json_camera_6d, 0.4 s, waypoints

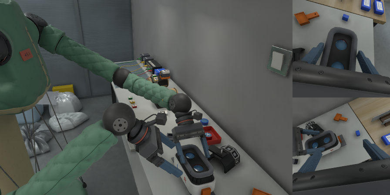R 82 178 666, 74 58 33, 5 45 -89, 110. L 179 219 820, 21 92 -32, -96 14 -23, 88. Base. Camera 674, -2 -89 -45
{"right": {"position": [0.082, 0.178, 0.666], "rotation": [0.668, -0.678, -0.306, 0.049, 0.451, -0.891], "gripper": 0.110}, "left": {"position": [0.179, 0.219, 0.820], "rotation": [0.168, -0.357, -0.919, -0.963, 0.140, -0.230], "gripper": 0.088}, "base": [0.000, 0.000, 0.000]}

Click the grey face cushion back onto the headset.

{"right": {"position": [0.083, 0.179, 0.665], "rotation": [0.670, -0.679, -0.300, 0.056, 0.449, -0.892], "gripper": 0.110}, "left": {"position": [0.179, 0.223, 0.822], "rotation": [0.163, -0.331, -0.929, -0.965, 0.140, -0.220], "gripper": 0.077}, "base": [0.000, 0.000, 0.000]}
